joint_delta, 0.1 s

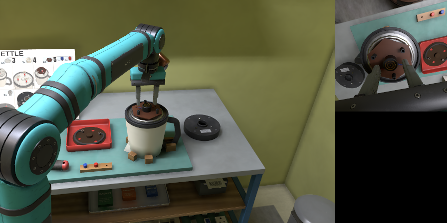R joints 57 1 91 0 88 -34, 388 -512 232, 0 0 -100, 40 92 0, 47. Base. Camera -412 10 811, 67 -51 -54, -57 -82 7

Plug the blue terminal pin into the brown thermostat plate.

R490483494502520505479 B500500500
